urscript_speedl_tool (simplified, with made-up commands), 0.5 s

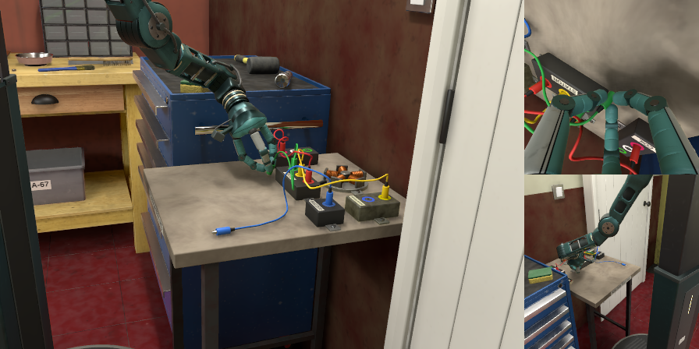R 25 411 1133, 46 88 -13, -19 24 95, 11, tips 0 -16 152, 10 6 150, -13 7 152. Base. Camera 1246, 1 36 93, 100 -3 0

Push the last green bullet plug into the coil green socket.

speedl(in_tool([-0.018, -0.010, 0.015, -0.11, 0.18, 0.01]), a=5)
rq_move(237)
set_thumb([0.000, -0.004, 0.003])
set_index([0.004, 0.002, 0.002])
set_middle([-0.007, 0.001, 0.003])
set_base([0.000, 0.000, 0.002])
